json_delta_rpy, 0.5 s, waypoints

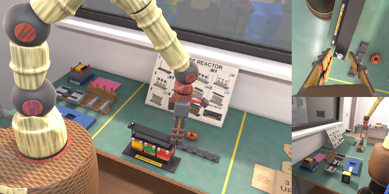R 349 -369 162, 0 0 -100, 93 37 0, 47. Base. Camera -445 -601 878, 75 35 -56, 46 -89 6

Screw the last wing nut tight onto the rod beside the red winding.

{"arm": {"position": {"x": -1.5, "y": -1.7, "z": 0.3}, "rotation": {"roll": 0.1, "pitch": 0.1, "yaw": 3.5}, "grip": 0.05}, "base": {"forward": 0.1, "left": 0.0, "turn_left": 0.0}}
